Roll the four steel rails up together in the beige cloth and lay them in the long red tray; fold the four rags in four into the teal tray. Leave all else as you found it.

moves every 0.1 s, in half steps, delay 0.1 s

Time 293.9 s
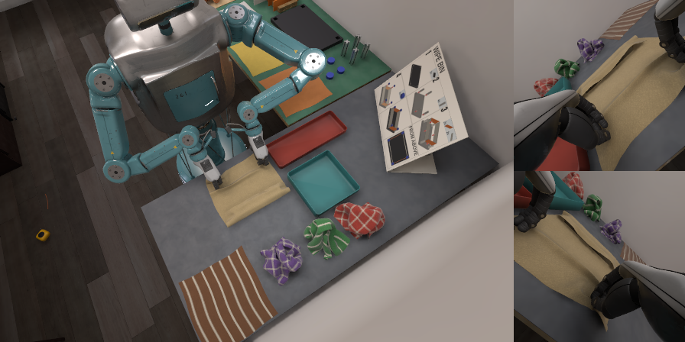C564 R448751364501600498551497414000t515546621i521554624m504553623e367719365 L490750388497600504449495586005t515463624i521444625m504441625e539682445

Lt500495498i500502499m500502499
L501502498t501492497i500504498m500503499
Lt500499501i500501501m500503501
Lt500501502
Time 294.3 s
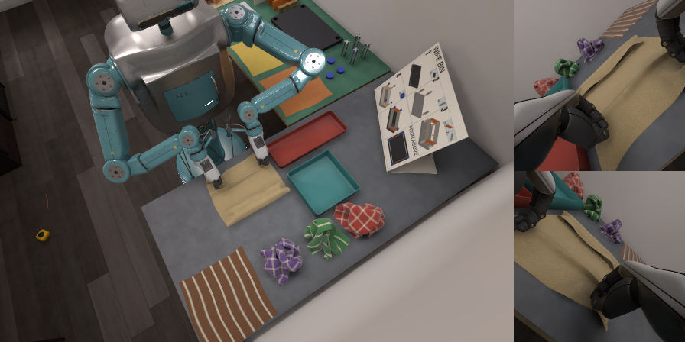C564 R448751364501600498551497414000t515546621i521554624m504553623e367719365 L491751388497600504449495586000t515457622i521447624m504444624e539682445

L501502498t500500501i500501501m500503501
Lt500496501i500503501m500504501
Lt500495500m500504501
Lt500494500i500504500m500505500
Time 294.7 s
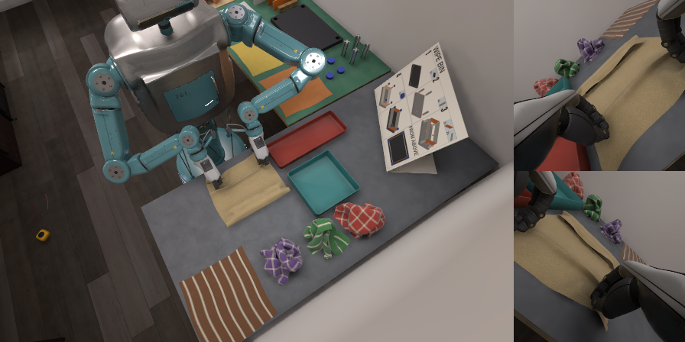C564 R448751364501600498551497414000t515546621i521554624m504553623e367719365 L491750387497600504449495586000t515459625i521448625m504447625e539682445

Li500502499m500501499
Lt501488496i499508497m500504498
Lt502482494i499512496m500505498
Lt502480492i498514494m500507497
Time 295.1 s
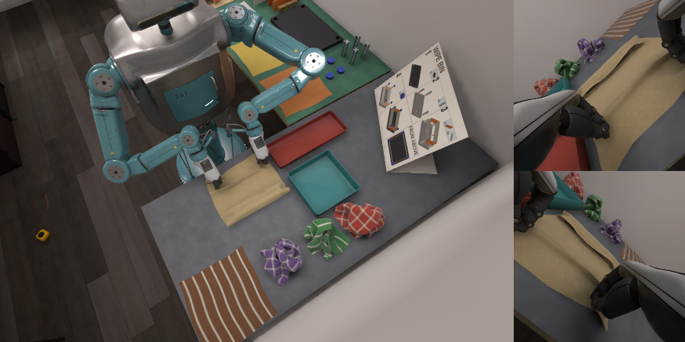C564 R448751364501600498551497414000t515546621i521554624m504553623e367719365 L491750387497600504449495586000t514457625i521450626m504450625e539681445

hold
hold
hold
hold
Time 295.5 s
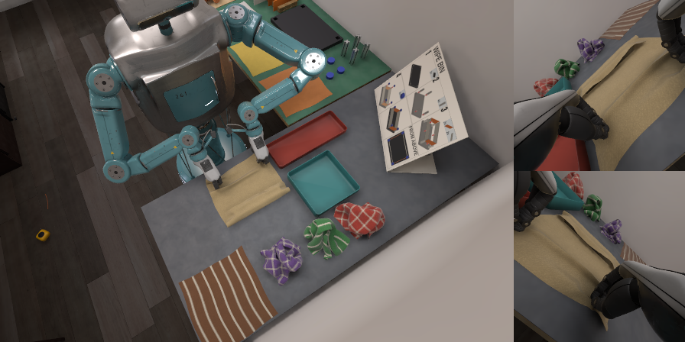C564 R448751364501600498551497414000t515546621i521554624m504553623e367719365 L491750387497600504449495586000t512457625i521453624m503452625e539682445

Lt505480493m501506498
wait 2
Lt504479493
hold
L499500502
L499490502
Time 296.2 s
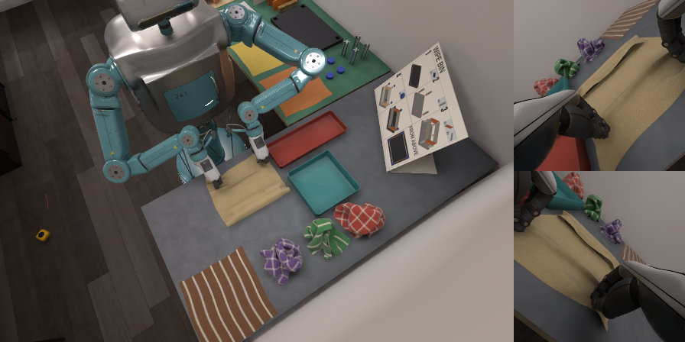C564 R448751364501600498551497414000t515546621i521554624m504553623e367719365 L491750387497600504449495586000t512457625i521453624m503453625e539681445

L500480500t504480493i498510496
L499482502t504487495i499505498m501501498
L497492505t503493498i500501500m501500499
L497498505t502508500i501493501m501494500
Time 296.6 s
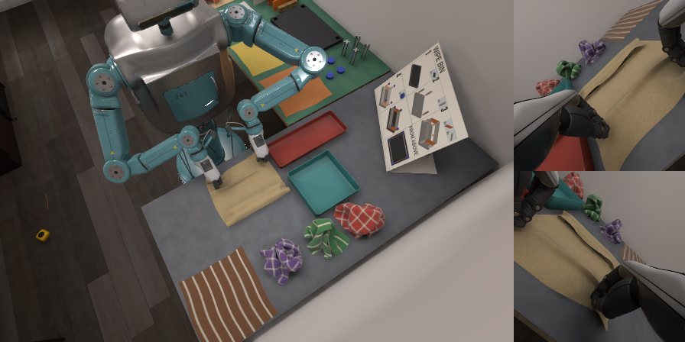C564 R448751364501600498551497414000t515546621i521554624m504553623e367719365 L490747388497600504449495586000t513456625i521451625m503451625e540680446

L497500505t502501499i500499500m500499500
L497500505t502505499i500492501m500494500
L496500507t501501500i500498500m500498500
L496500507t501507500i500493500m500492500
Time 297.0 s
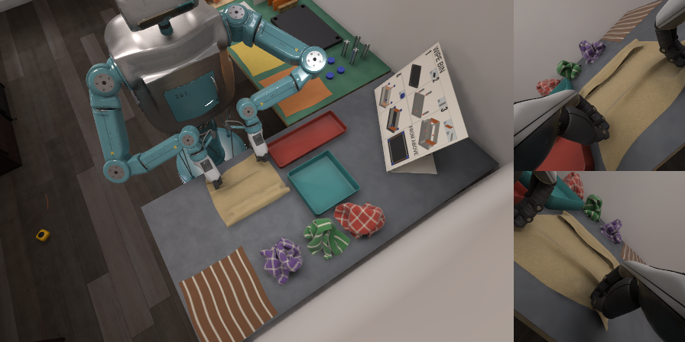C564 R448751364501600498551497414000t515546621i521554624m504553623e367719365 L490747389497600504449495586000t515460624i522446626m504447625e540681446

L497500505t500502500i499499499m500497500
L497500505t500507500i500494500m500493500
L494500506t500502500i500498500m500498500e499496494
L495502504t500507500i500493500m500493500
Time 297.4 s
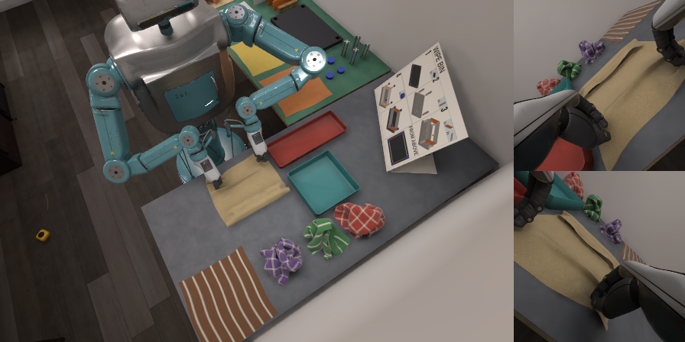C564 R448751364501600498551497414000t515546621i521554624m504553623e367719365 L489747390497600504449495586009t515465625i521441626m504441625e540680446

L498504503t500511500i500490500m500490500
L501508503t500511500i500489500m500489500
L500512500
L501514498
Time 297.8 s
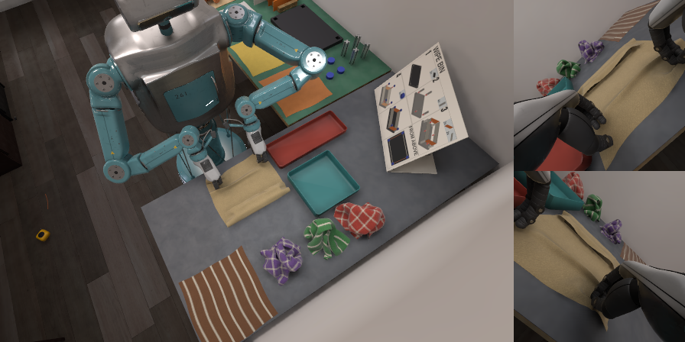C564 R448751364501600498551497414000t515546621i521554624m504553623e367719365 L488748391497600504449495586030t515475625i521431626m504430625e539681445

L501514498
L503508495
L506504490
L508504486
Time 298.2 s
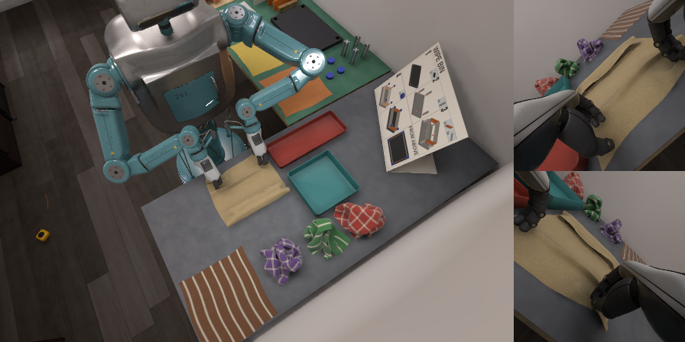C564 R448751364501600498551497414000t515546621i521554624m504553623e367719365 L489750390497600504449495586033t515477625i521430625m504429625e539682446

L510504487i500498500
L510504487i500497500m501500500
L510504487
L508502486i500496501
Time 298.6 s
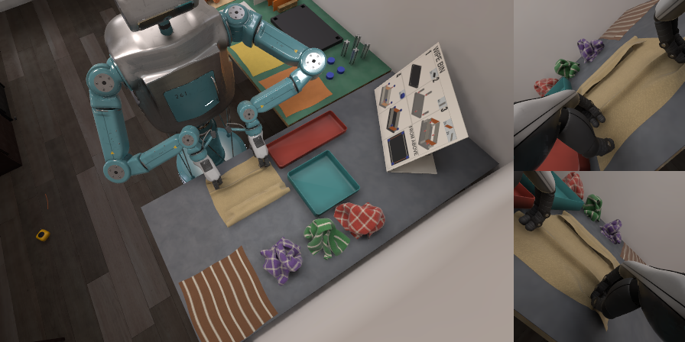C564 R448751364501600498551497414000t515546621i521554624m504553623e367719365 L490750388497600504449495586033t515477625i521431625m504429625e539682445

L508502486m500499501
Li500496501
hold
hold
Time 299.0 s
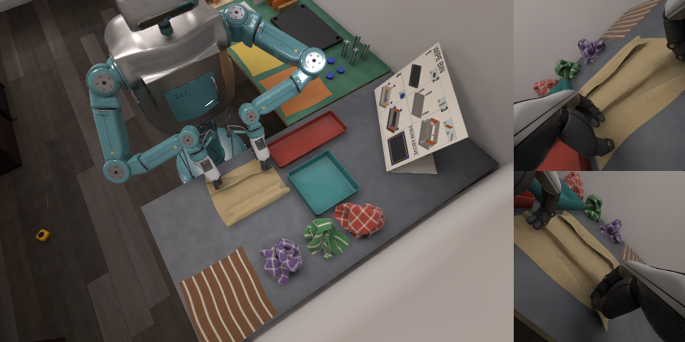C564 R448751364501600498551497414000t515546621i521554624m504553623e367719365 L492750385497600504449495586034t515477625i521429625m505429625e539681445

hold
Lt500498500i500499500m500501500
L501504503t500497500i500503500m500503500
L500504504t501496500i500502500m500501500
Lt501492498i500505499m500503499
L498504503t500498500i500504500m500502500
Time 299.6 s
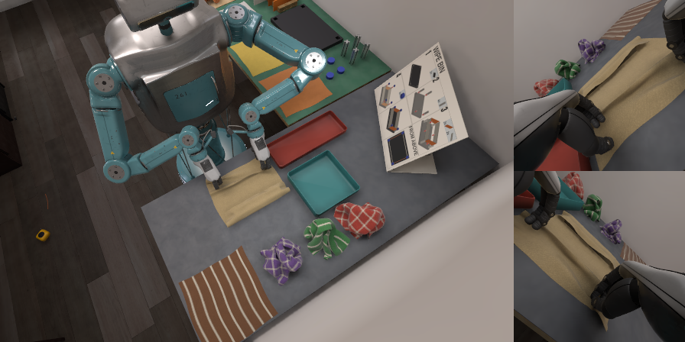C564 R448751364501600498551497414000t515546621i521554624m504553623e367719365 L492750386497600504449495586027t515473624i521431625m505431625e539681445

L497504505t500497500i500502500m500502500
Lt499502501
L500504504t500501500i500501500m500501500
L500504504t500496499i500503500m500502500
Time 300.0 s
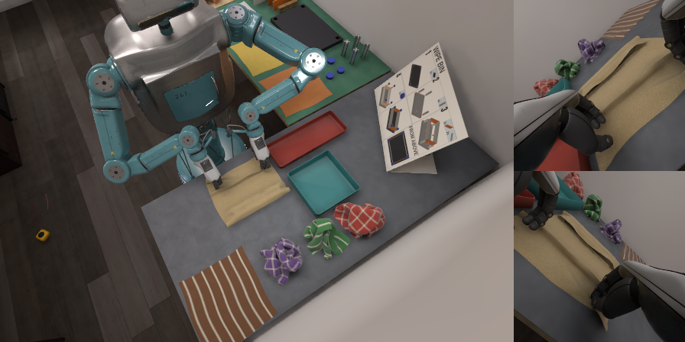C564 R448751364501600498551497414000t515546621i521554624m504553623e367719365 L491750386497600504449495586024t515472624i521433625m505433625e539681445

L498504503t500498500i500501500
L498504503t500497500i500503500m500504500
L497502505t500499500i500501500m500501500
Lt500492498i500505499m500502499
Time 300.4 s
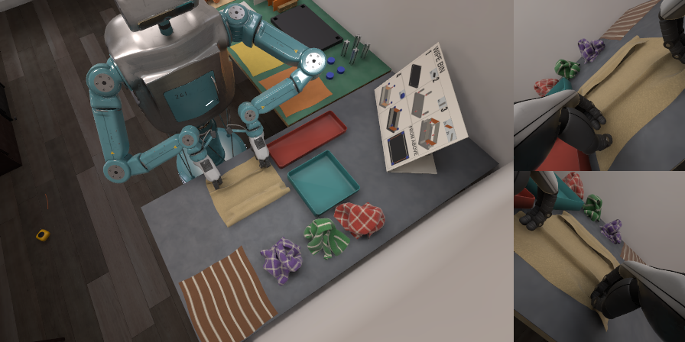C564 R448751364501600498551497414000t515546621i521554624m504553623e367719365 L491750387497600504449495586018t515469624i521436625m505436625e539682446

L498502503t501486496i500508498m500504499
L498502503t501487496i500508498m500504499
L498502503t501491497i500506498m500504499e499494497
Lt500495498i500504499m500503499
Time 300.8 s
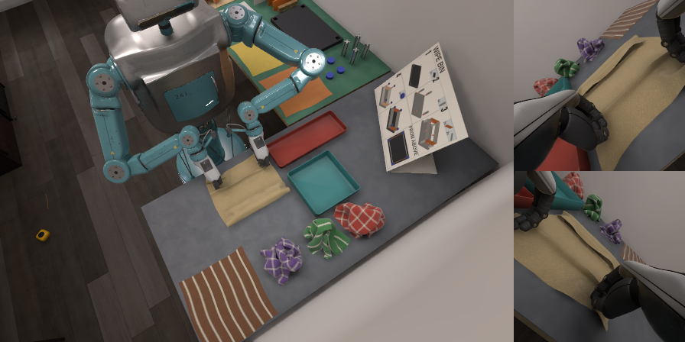C564 R448751364501600498551497414000t515546621i521554624m504553623e367719365 L491751388497600504449495586000t516456620i521444623m505440624e539682445

L499500502t499507504i500498503m500502502
L498500503i500497503
L498500503t499505504i500500502m500502502
Lt500499501i500503500m499504500
